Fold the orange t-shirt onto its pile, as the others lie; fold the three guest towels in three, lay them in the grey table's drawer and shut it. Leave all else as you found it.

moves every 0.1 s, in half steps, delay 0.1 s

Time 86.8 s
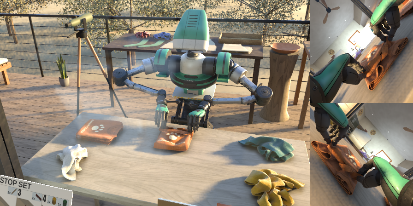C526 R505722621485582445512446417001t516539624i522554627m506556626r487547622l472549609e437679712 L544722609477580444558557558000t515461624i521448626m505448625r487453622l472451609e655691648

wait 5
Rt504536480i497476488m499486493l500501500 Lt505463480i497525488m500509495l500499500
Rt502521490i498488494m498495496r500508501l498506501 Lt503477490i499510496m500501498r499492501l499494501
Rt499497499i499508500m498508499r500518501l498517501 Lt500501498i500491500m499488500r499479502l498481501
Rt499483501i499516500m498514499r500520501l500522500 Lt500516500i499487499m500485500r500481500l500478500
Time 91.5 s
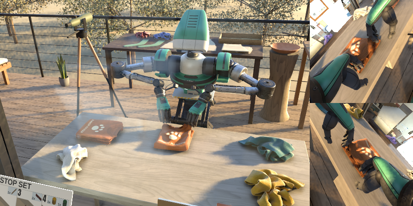C526 R512720639505600500520499402034t515522624i521571625m504571625r487572622l472574609e435665713 L549720627495600503573502568035t515478625i521428625m504429626r487428621l473426609e655678643

R499488503 L502488499
R498490501500498500500 L502490499
R498494501 L502494499501500497500
R498496501
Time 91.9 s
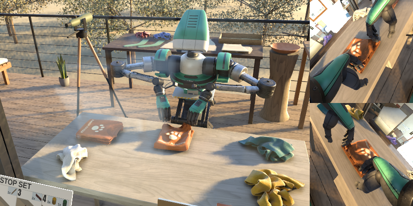C526 R511718639505600501521500402034t515522624i521571625m504571625r487572622l472574609e434664713 L550718627496600504574501567035t515478625i521428625m504429626r487428621l473426609e656677643

L500498500500500500500
hold
hold
hold
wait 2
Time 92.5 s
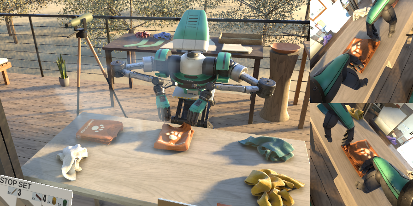C526 R511717639505600501521500402034t515522624i521571625m504571625r487572622l472574609e434664714 L550717627496600504574500567035t515478625i521428625m504429626r487428621l473426609e655676643

R503494497501500502500t500495500i500505500m500505500r500505500l500505500 L502498499t500504500i500496500m500495500r500495500l500495500
R506488492t500489500i500511500m500511500r500511500l500511500 L506498498t500509500i500491500m500491500r500491500l500491500
R510482486501500502500t500489500i500511500m500511500r500511500l501509500e506484479 L511496496497500499500i500492500
R513478481501500502500l501504500 L513494494497500497500
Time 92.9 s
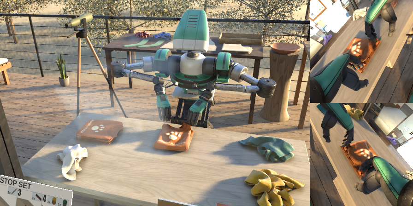C526 R512716638504600501521500402048t515515624i521579626m504579625r487579622l472582609e435664712 L551717626496600504574500567046t515484625i521422625m504422626r487422621l473420609e656676643

R515474474499500504500l500503500 L516490491497500497500
R517476469499500504500 L518492490497498497500
R522482463499500504500 L520492489497498497500
R523490461499500504500 L520492489497498497500
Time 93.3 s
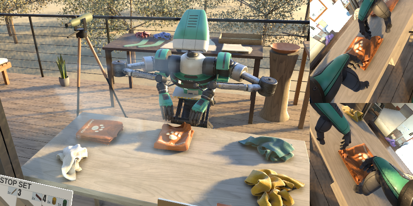C526 R515711632502600501521501402057t515511624i521583625m504583625r487584622l473586609e437660705 L554716625499600501574500568052t515487625i521420625m504420626r487419621l473417609e658675644

R524498457 L520492489
R522504453 L518494490500496500500
R519510454498500501500 L515496489
R517516461 L511496490500496500500
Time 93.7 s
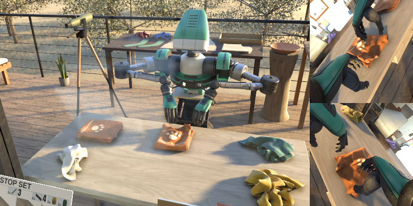C526 R520712622500600501521501402057t515511624i521583625m504583625r487584622l472586609e444660693 L559714622500600500572500569052t515487625i521420625m504420626r487419621l473417609e662673647

R513526475 L510498491500494500500
R508532487e510508486 L508498491500494500500
R504534494 L504500492500494500500
R503530501 L500498494498496501500
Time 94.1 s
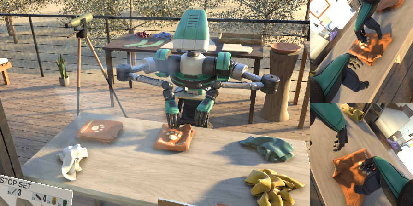C526 R522718618500600501521501402057t515511624i521583625m504583625r487584622l472586609e446662689 L560714620500600500569500572052t515487625i521420625m504420626r487419621l473417609e662673648

R506522517 L499500496498496501500
R511512532 L499500496496496501500
R514506544 L499500498497496503500
R516504549 L499498498497496503500
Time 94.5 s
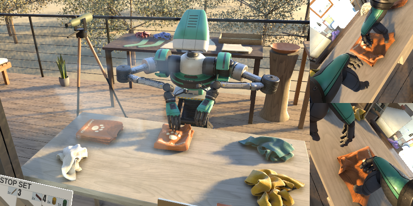C526 R524721622500600500521500402057t515511624i521583625m504583625r487584622l472586609e446664690 L560714619499600498567502574052t515487625i521420625m504420626r487419621l473417609e662673648

R517506553 L499498498497496503500
R516506556e494498508 L497500499497496503500
R516504556 L497502499496496501500
R514502550 L496502501498496501500
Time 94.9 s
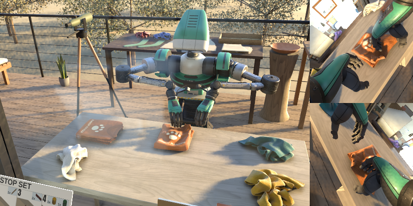C526 R528722635500600500521500402057t515511624i521583625m504583625r487584622l472586609e444665692 L560714618497600496564505576052t515487625i521420625m504420626r487419621l473417609e662673648

R507500535 L494502502499496503500
R499496521500498500500 L492502501497496503500
R485484513496496499500 L486504502497496503500
R472474511493494498500 L480504504497496503500
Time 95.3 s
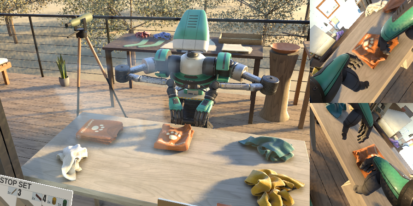C526 R528722640500600500522500402057t515511624i521583625m504583625r487584622l472586609e443665694 L558715618495600494562508578052t515487625i521420625m504420626r487419621l473417609e662674648

R463474508493496498500 L477504506496496501500
R461482504493496498500 L475504506496494501500e477506480
R462488493495496497500 L476504504496494501500
R463494483495496497500 L478502503
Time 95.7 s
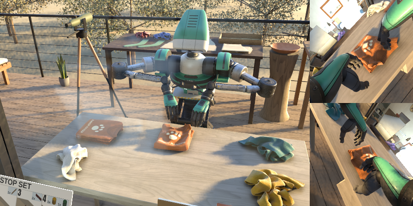C526 R520717641502600494525493403057t515511624i521583625m504583625r487584622l472586609e436664707 L552716619494599491559511580052t515487625i521420625m504420626r487419621l473417609e656676643

R465498478496498499500 L482504502498496501500
R467498475496498499500 L484502501499496503500
R473498475496498499500 L486502502501496502500
R476498478496498499500 L488500502
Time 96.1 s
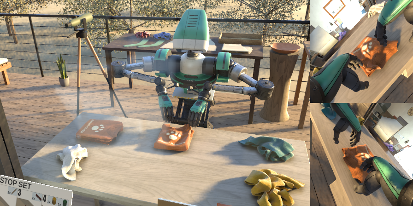C526 R513717636503600491527490404057t515511624i521583625m504583625r487584622l472586609e435664712 L549716619493599490557512581052t515487625i521420625m504420626r487419621l473417609e653678641

R482498483 L490500501
R487498487 L494500502498498501500
R494500494 L498500501
hold
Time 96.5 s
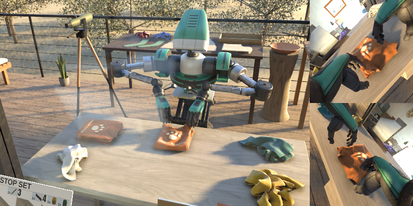C526 R510717633503599489528489405057t515511624i521583625m504583625r487584622l472586609e434664714 L547717620493599490555512582052t515487625i521420625m504420626r487419621l473417609e650679640

hold
hold
R499504484499498496500t500503500i500499500r500497500l500497500 L492504488501510502500
R498510469498494494500t501509500i500496500m500498500e503500489 L482510476501518504500
R501522470498494494500t500503500i500499500m500499500e504502486 L482522476501520504500
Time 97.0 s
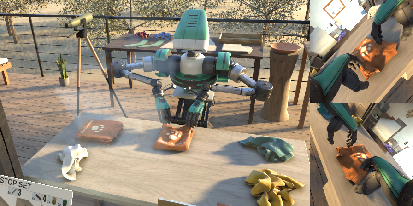C526 R510717630505599489528488405056t515512624i521582625m504583625r487582622l473584609e434664713 L546717618492599490559513580052t515487625i521420625m504420626r487419621l473417609e650679640

R501530479496496495500t500509500i500495500m500497500l500499500 L488530483501516504500
R503536489t500497500i501500500m500498500 L495536491501510504500
R501534496 L497536499
R502522499t500495500i500501500 L500522500
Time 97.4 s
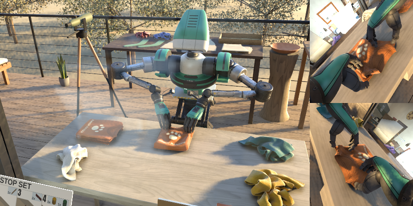C526 R510725626508599487530486406049t515516624i521580625m504580625r487581622l472583609e435667711 L543725615489599492567513573052t515487625i521420625m504420626r487419621l473417609e651682641

R501508502
R501502502500498500500
hold
R500500500500500500500
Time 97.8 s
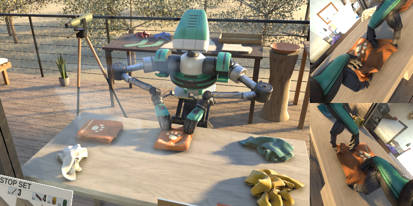C526 R510726626508599488531486406051t515514624i521580625m504580625r487581622l472583609e435668711 L543726615488599492567514573052t515487625i521420625m504420626r487419621l473417609e651682641

L500500500
Ri500501500
Lm500500499
R500500500 L500502500
R500502500 L500504500
R500506500 L500506500
R500506500 L498508501
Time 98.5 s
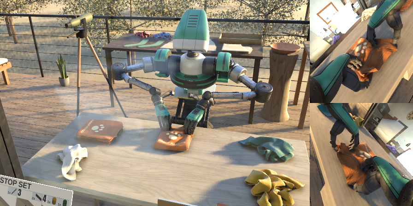C526 R510726626508599487531486406052t515514624i521580625m504580625r487581622l472583609e435668711 L543726615488599492567514573052t515487625i521420625m504419625r487419621l473417609e651682641

R502506499 L498508501m500500501
R501504497 L500506500
R499504498 Lt500499500
R500504500
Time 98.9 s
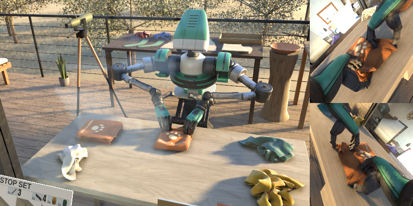C526 R511727626508599487531486406052t515514624i521581625m504580625r487581622l472583609e436668710 L543727615488599492567514573052t515487625i521420625m504420625r487419621l473417609e651683641

R500506500 L499508498
Ri500499500
L500506500
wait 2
Lt500499499
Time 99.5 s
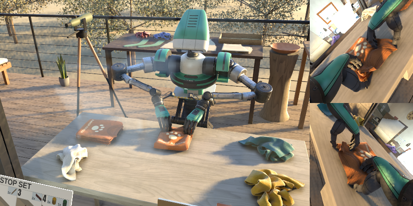C526 R511728626508599487531486406052t515513624i521580625m504580625r487581622l472583609e436669710 L543727615488599492567514573052t515487624i521420625m504420625r487419621l473417609e651683641

Rt499499500 Li501500500
Rm501500500
Lt500498500
hold
Ri501500500
hold
Lt500499501
R499504498t500504500i500496500m499496500r500496500l500495500 L499506498t500496500i499504500m500504500r500504500l500505500
R499508496t500505500i499495500m499495500r500495500l500494500 L499508496t500495500i499505500m500505500r500505500l500506500
R500510494503500501500i499495500r500495500l500494500 L496508495501500497500t500495500i500505500m500505500r500505500l500506500
R500508494t500505500i500495500m500495500r500495500l500494500 L496508495t500496500i500505500m500505500r500505500l500506500
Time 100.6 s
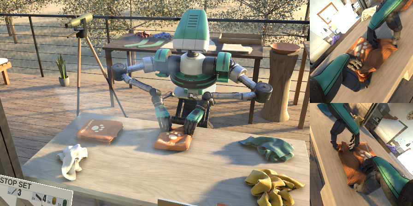C526 R511728626508599487531485406048t515514624i521577625m504578625r487578622l472579609e436669710 L543727614488599492567514573047t515484624i521422625m504422625r487422621l473422609e651683641

R499508492i500495500m500495500r500495500l500494500 L498508494t500496500i500505500m500505500r500505500l500506500
R498508492502500499500t500505500i500495500m500495500r500495500l500494500 L498508494504500499500t500496500i500505500m500504500r500505500l500505500
R498506494t500505500i500494500m500495500r500495500l500495500 Lt500496500i500505500m500504500r500505500l500505500
R498506494i500494500m500495500r500495500l500495500 L499508496t500496500i500505500m500504501r500505500l500505500
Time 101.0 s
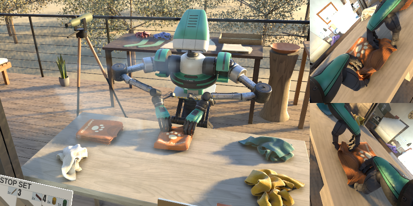C526 R511728625508599489531487406039t516517624i521572626m504572625r487571622l472571609e436668708 L542727613489599493567513573037t515479624i521428626m504427625r487429621l472429609e650683640

R498508494t499505500i500494500m500495500r500495500l500495500 L498508494t500496500i500506500m500504501r500505500l500505500
R498508494t499505500i500494500m500495500r500494500l500495500 L500510494t500496500i500506500m500504501r500505500l500505500
R496508495t500505500i500493500m500495500r500494500l500495500 L501510496t500496500i500506499m500504500r500505500l500505500
R496508495t500506500i500493499m500495500r500494500l500495500 L501510496t499496500i500507499m500504500r500505500l500505500
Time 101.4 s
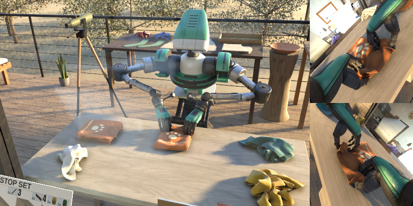C526 R511728623508599488531487406030t515522625i521566626m504567625r487565622l472564609e436669708 L542727612488599493567513573029t516476624i521432626m504431625r487435621l472436609e649683640

R496510495t500506500i500492499m500495500r500494500l500495500 L500510494t499495500i500507500m500504501r500505500l500505500
R496510495t500507499i500492499m500495500r500494500l500495500 L500510494t499495500m500504501r500505500l500505500
R496510495t499507499m500496500r500494499l500495500 L500510494t500495500i499506500m500504501r500505500l500505500
R496510495t499507499i499498499m500496500r500493499l501495500 L500510494t500494500i499508499m500504500r500505500l500505500
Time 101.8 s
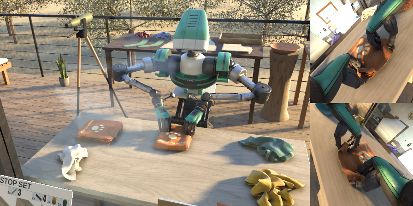C526 R511728622508599488531486406021t516526625i522561626m504563625r487559622l472559609e437669707 L541727612488599493567513573021t515472625i522437626m504435625r487441621l472441609e649683640

R496510495t499506500m500496500r500494499l501495500 L500510494t500494499i500508499m500504500r500505500l500505500
R494510496t499506500m500496501r500494500l500495500 L500510494t499493499i500508499m500504500r500505500l500505500
R494510496t499501499m500496500r501494500l500495500 L500510494t499493499i500503499m500504500r500505500l501505500
Rt499507499i500498500m500499500r501501500l500502500 Lm500504501r500505500
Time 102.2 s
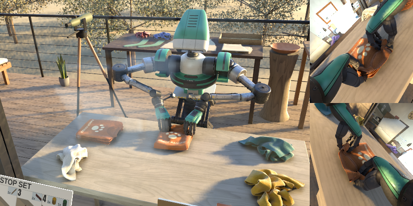C526 R511728622508599488531486406015t516529625i521560625m504560625r487553622l472552609e437669706 L541727611488599493567513573012t516468625i522442626m504439625r487447622l472447609e648683639

Rt501523493i500490497m500496498l500505500 Lt499493500m500504501r500505500
R495510497t503537484i499483493m500492496r500502499l500505500 Lt499495499m500499500l500501500
Rt504540479i499479491m500489495 Lt500486496i499509498m500503499r500497500l500496500
Lt502471488i499517494m500508497r500497500l500497500
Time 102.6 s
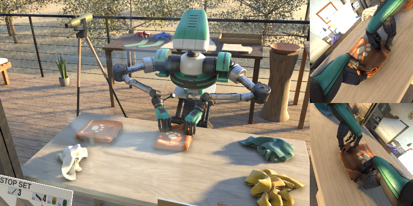C526 R511728621508599488531487406005t517537623i521558625m504558624r487554622l472555609e437669706 L540727611489599493567513573008t516465625i521443626m504440625r487453622l473451609e648683639

L501510497t504460478i498524489m500512495l500497500
R497510499t503535481m501490496r500498500l500499500 Lt504461478i498523489m500511495
Ri497478491m501489496 Lm500510496
Rr500497499l500498500 Li498524489l500501500
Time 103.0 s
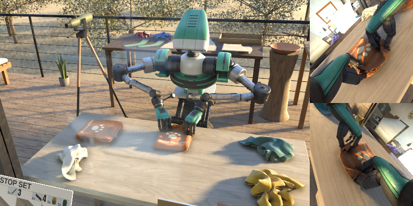C526 R511728621508599488531486406004t517538623i523558625m504557624r487554622l472555609e437669706 L540727611489599493567513573002t516461624i521444626m504443624r487450622l473447609e648683639

Ri499477490 Lm501510496
Rt504535481i504476490m501489495
hold
Rr501498500l500499500
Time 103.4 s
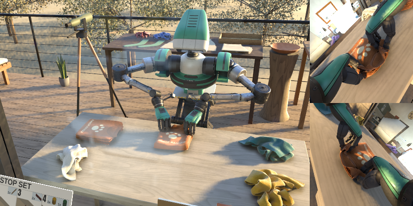C526 R511728621508599488531486406003t519539623i520559626m504557625r487553622l472554609e437669706 L540727611489599493567513573002t516461624i521444626m504443624r487450622l473448609e648683639

hold
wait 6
R498506501 L501504497
R498500501 L501500497
R499490498 L501490497
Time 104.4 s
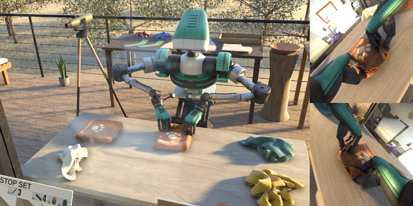C526 R510727621508599489531487406003t519540623i520559626m504557625r488553622l472553609e437668706 L540726610489599493567512573002t516460624i521444626m504443624r487450622l473448609e648683639

R499478498i499475489r500498499 L501480497
R499470498m500488495 L501472496i498525488
R499466498 L499468498
R499466498 L499468498
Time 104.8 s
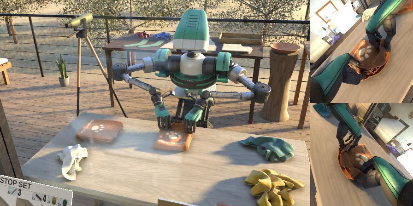C526 R510723621508599489531487406003t519540623i522559626m504557625r487552622l472553609e437667706 L541722610489599494567512574001t516460624i521444626m504443624r487450622l473448609e648682639

R499466496t501536480r500498500 L499468496r500501500
R498468494l500499500 L498468492
R498468492 L497468490
R497468490m501488494 L497468490
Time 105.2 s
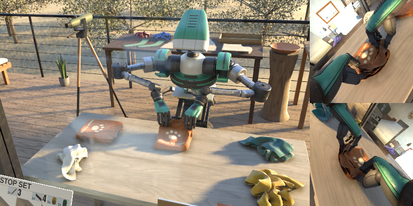C526 R510716620508599489531487406003t520540623i522560626m503556625r487551622l472552609e437664706 L540715609489599494567512574001t516460624i522444626m504443624r487451622l473448609e647680637

R497470490i498474489 L497472490
R498478492 L498478492
R498486494r500498499 L499486496
L499492498
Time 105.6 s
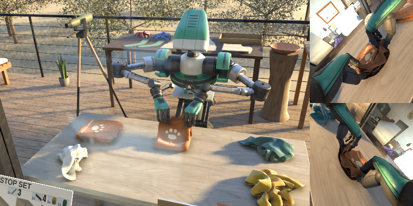C526 R509710618508599489531487406002t518540623i518560626m503556625r487551622l472552609e437662706 L540710607489599494567512574001t516460624i522444626m504443624r487451622l473448609e646678636

Ri501473488
R500498500
Rt502536480e500492500
Rm502488494
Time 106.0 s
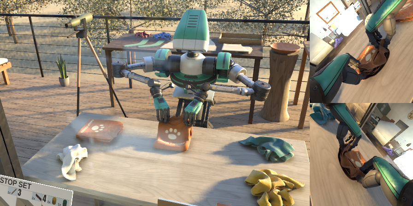C526 R509710617508599489531487406003t519540623i521559627m503556625r487551622l472552609e437661706 L539709607489599494567512574001t516460624i522444626m504443624r487451622l473448609e646677636

Rl501499500
hold
hold
R500502500
hold
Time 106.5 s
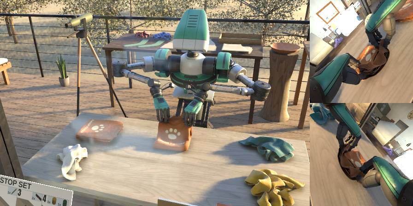C526 R509710617508599489531487406003t520540623i521560627m504556625r487551622l473551609e437661705 L540709607489599494567512574001t516460624i522444626m504443624r487451622l473448609e646677636

hold
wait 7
R499492498 L499492496
R496480495 L499482492
R492466488 L498470486
